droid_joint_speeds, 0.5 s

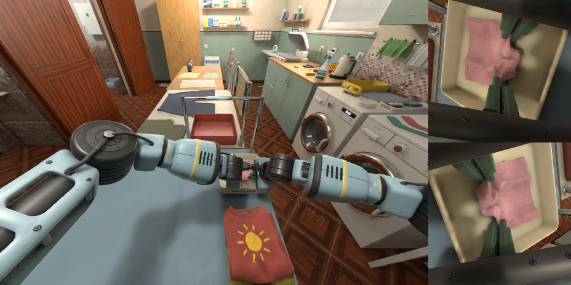R joints 95 42 -90 103 47 -59 -21, 582 -170 837, 51 16 -85, 86 -1 51, 3. L joints 117 -4 -121 78 62 -49 7, 580 -88 837, 51 -17 -84, -86 1 -52, 3. Torso joints 428. Base. Head 0 39. Camera 188 0 1349, 78 0 -63, 0 -100 0

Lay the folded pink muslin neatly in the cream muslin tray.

[0.00, 0.00, 0.00, 0.00, 0.00, 0.00, 0.00, 1.00, 0.00, 0.01, 0.00, 0.01, -0.01, 0.00, 0.01, 1.00, 0.000, 0.000, 0.000, 0.000, 0.00, 0.00]
